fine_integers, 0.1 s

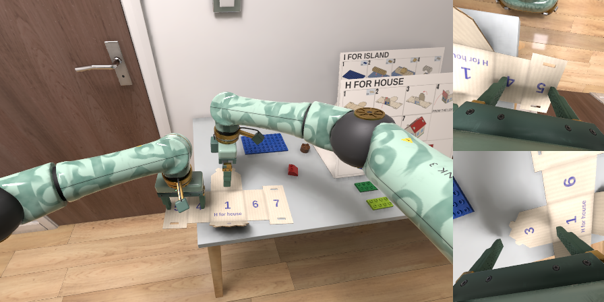R 601 -76 46, -4 2 -100, -99 12 4, 110. L 511 55 14, 1 0 -100, 12 99 0, 85. Base. Head -9 44. Camera 180 -12 537, 71 -11 -70, -15 -99 0
60122,-7603,4562,20700,-23384,-636,11000,51116,5481,1391,1809,31242,67,8480,0,0,0,-1505,7756

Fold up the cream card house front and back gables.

60057,-7583,2400,20757,-23425,-480,11000,51025,5576,799,1840,31257,393,8500,4,-5,2,-1484,7759
